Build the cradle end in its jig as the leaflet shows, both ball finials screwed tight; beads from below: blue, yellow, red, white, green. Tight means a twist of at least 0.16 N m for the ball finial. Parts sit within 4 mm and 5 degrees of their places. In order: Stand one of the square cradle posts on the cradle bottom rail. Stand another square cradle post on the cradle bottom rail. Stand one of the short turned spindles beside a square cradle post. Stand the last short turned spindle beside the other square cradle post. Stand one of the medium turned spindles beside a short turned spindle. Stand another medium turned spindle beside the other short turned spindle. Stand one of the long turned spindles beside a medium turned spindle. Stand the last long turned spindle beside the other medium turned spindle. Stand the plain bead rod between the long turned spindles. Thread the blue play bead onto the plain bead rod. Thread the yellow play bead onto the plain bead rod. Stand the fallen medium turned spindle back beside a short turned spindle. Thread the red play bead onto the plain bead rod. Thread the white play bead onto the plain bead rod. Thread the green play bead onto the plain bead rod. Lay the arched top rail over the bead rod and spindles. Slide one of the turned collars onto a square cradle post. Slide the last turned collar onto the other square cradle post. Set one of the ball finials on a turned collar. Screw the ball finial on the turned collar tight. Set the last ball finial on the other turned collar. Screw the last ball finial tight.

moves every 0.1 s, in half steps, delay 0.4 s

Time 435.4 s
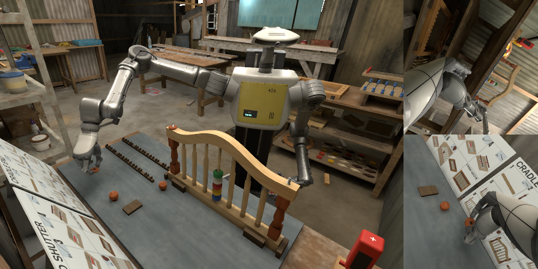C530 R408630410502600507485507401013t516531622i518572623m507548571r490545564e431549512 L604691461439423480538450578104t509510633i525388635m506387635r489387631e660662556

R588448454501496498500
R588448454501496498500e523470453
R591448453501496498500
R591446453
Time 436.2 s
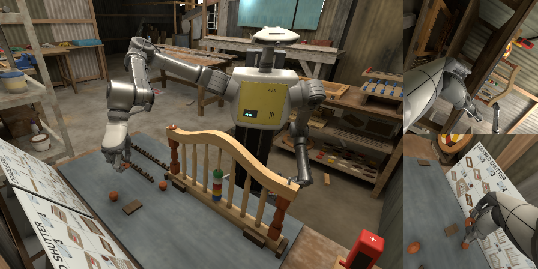C530 R447608389503600509490510401013t516531622i518572623m507548571r490545564e439538495 L604691461439423480538450578104t509510633i525388635m506387635r489387631e660662557

R599466466503496499500
R603472468501494498500e546474449
R605480471e548474450
R609484474501496498500e551480449
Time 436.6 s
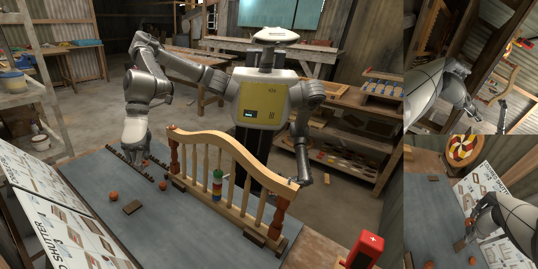C530 R467598379503599510493511401013t516531622i518572623m507548571r490545564e447532483 L604691461439423480538450578104t509510633i525388635m506387635r489387631e660662557

R610486475501494498500e553484449
R609486474e556486448
R608486475501496498500e560486450
R608486475501494498500e562490449
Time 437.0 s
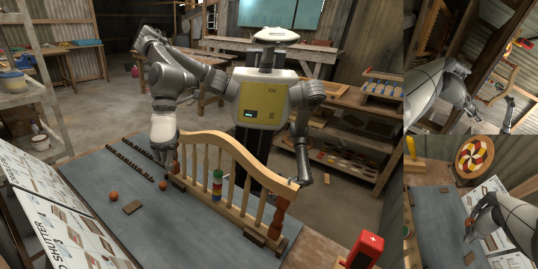C530 R489593372503599512496512401013t516531622i518572623m507548571r490545564e458526472 L604691461439423480538450578104t509510633i525388635m506387635r489387631e660662557

R608486475501494498500e566494452
R608486475e570496452
R608486475501496498500e574498454
R608486475501494498500e575502455
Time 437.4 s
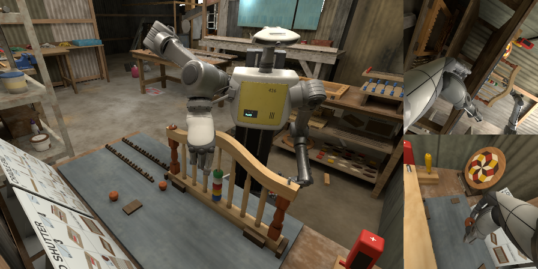C530 R513591366504599514500514401013t516531622i518572623m507548571r490545564e471523461 L604691461439423480538450578104t509510633i525388635m506387635r489387631e660662557

R602488477e576506458
R591490479498496499500e570508464
R572494484e559508471
R551498487
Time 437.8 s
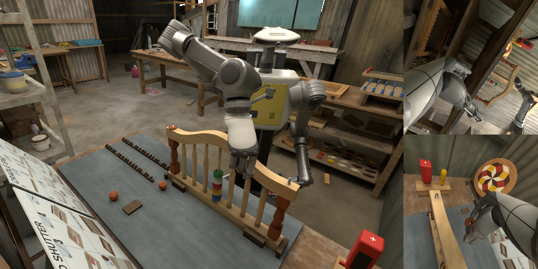C530 R537588360504599515504515401013t516531622i518572623m507548571r490545564e487522450 L604691461439423480538450578104t509510633i525388635m506387635r489387631e660662557

R529500492
R515502495
hold
hold
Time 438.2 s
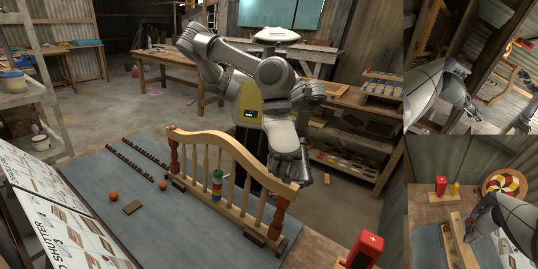C530 R555586355504599515506515401013t516531622i518572623m507548571r490545564e500524444 L605691461439423480538450578104t509510633i525388635m506387635r489387631e660662557

R498496503500500500500
hold
R499498502
hold
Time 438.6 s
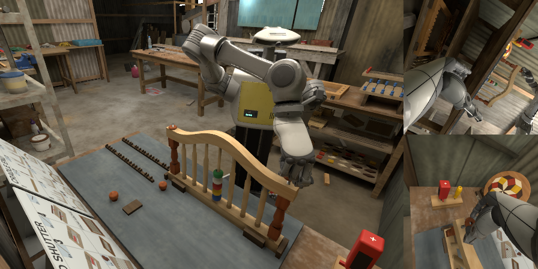C530 R559587353504599515506515401013t516531622i518572623m507548571r490545564e502525443 L604691461439423480538450578104t509510633i525388635m506387635r489387631e660662557

hold
hold
hold
R498498503
R495498504
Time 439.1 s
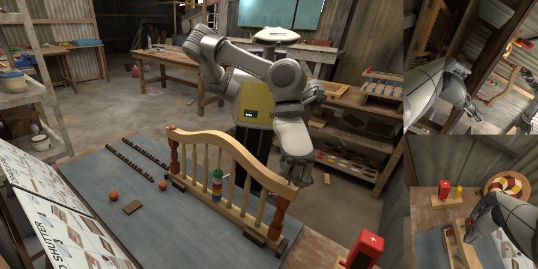C530 R559587353504599515506515401013t516531622i518572623m507548571r490545564e502525443 L604691461439423480538450578104t509510633i525388635m506387635r489387631e660662557

R495498504
hold
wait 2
R501500506
R502500508502500501500
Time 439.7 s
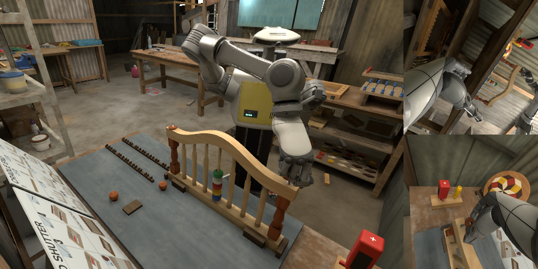C530 R558587354504599515506515401013t516531622i518572623m507548571r490545564e502525443 L604691461439423480538450578104t509510633i525388635m506387635r489387631e660662557

R504500509
R505502510499500502500
R505502510499500502500
R505502510
R505506508502500501500
R501506506
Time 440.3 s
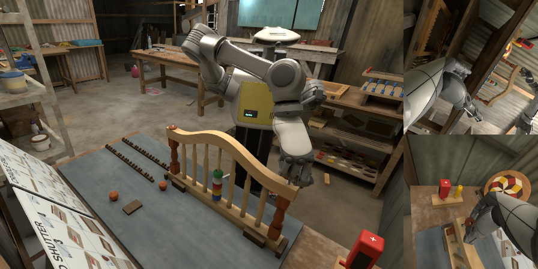C530 R559587355503599516506516401013t516531622i518572623m507548571r490545564e502524444 L604691461439423480538450578104t509510633i525388635m506387635r489387631e660662557

R501508503
R499508502
R498510503
R498512503
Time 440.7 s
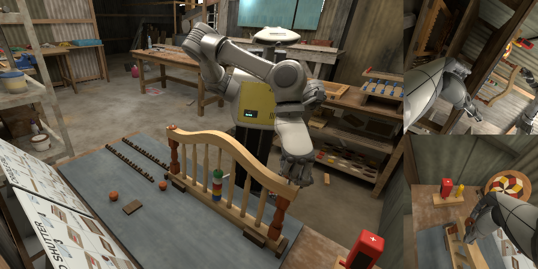C530 R560589356502599516506516401013t516531622i518572623m507548571r490545564e502524444 L604691461439423480538450578104t509510633i525388635m506387635r489387631e660662557

R499510502
R501508503
R498506503
R498506503
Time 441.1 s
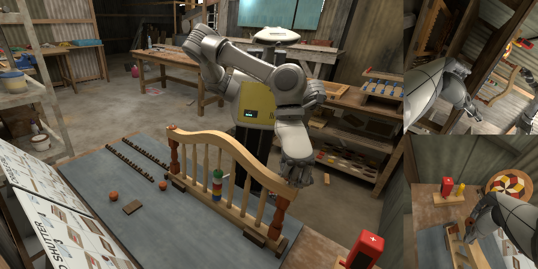C530 R560591356502599516506516402013t516531622i518572623m507548571r490545564e502525443 L604691461439423480538450578104t509510633i525388635m506387635r489387631e660662557

hold
hold
hold
Rt500502499i500498499
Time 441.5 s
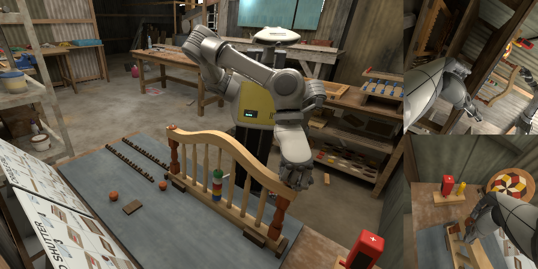C530 R560593356502599516506516401013t516531622i518572623m507548571r490545564e502526443 L604691461439423480538450578104t509510633i525388635m506387635r489387631e660662557

Rt500501500i500499500
Rt500499500i500501500
hold
Rt500498500i500501500
Ri500501500
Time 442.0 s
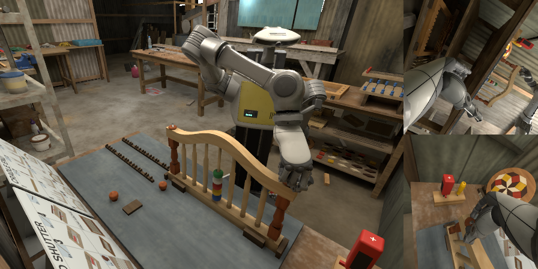C530 R560594356502599516506516401013t516531622i518573623m507548571r490545564e502526443 L604691461439423480538450578104t509510633i525388635m506387635r489387631e660662557

Rt499496500i499504500
Rt499493500i499507500m500499504r500499503
Ri499505500m500499506r500499505
Rm500500506r500499505
